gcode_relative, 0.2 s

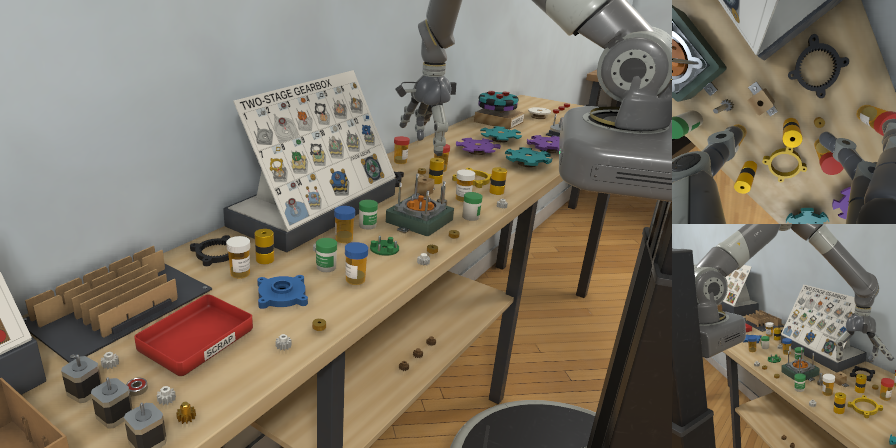R 484 -375 135, -1 1 -100, 54 -84 -1, 104, tips 0 -68 177, 30 123 158, 0 59 178, -30 124 157. Base. Camera 221 1211 647, 28 -85 -44, -95 -32 1

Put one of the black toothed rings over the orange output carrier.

G91 G1 X52.8 Y-12.2 Z-4.3 A0.1 B-0.1 C-6.5 S104.2
M100 (thumb) 0.0 1.0 -0.7
